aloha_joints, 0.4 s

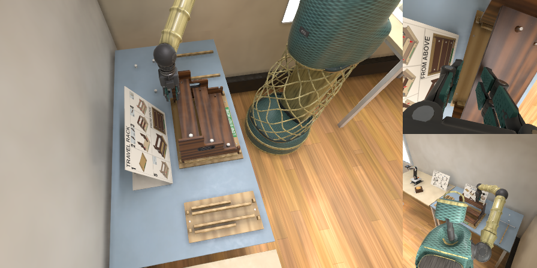R joints 115 13 41 72 132 63 -32, 908 -64 233, 0 0 -100, -94 34 0, 36. Torso joints 678. Base. Camera 1128 600 1059, -24 -43 -87, -87 50 0
[2.015, 0.219, 0.720, 1.254, 2.300, 1.096, -0.565, 0.32, 0.678, 0.000, 0.000, 0.000]

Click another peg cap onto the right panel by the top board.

[1.965, 0.288, 0.684, 1.206, 2.280, 1.078, -0.665, 0.32, 0.678, 0.000, 0.000, 0.000]
